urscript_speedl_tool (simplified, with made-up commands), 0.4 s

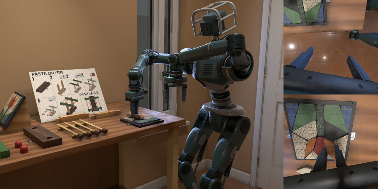R -39 357 1461, -1 100 -2, -57 -2 -82, 20. L 174 272 1397, 1 100 0, 91 -1 41, 90. Base. Camera 405, 0 17 99, 100 0 0

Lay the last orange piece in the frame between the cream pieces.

right: speedl(in_tool([-0.002, 0.000, 0.030, 0.00, 0.00, 0.00]), a=5)
right: rq_move(231)
left: speedl(in_tool([0.000, 0.000, 0.000, 0.00, 0.00, 0.00]), a=5)
left: rq_move(45)
set_base([0.000, 0.000, 0.000])
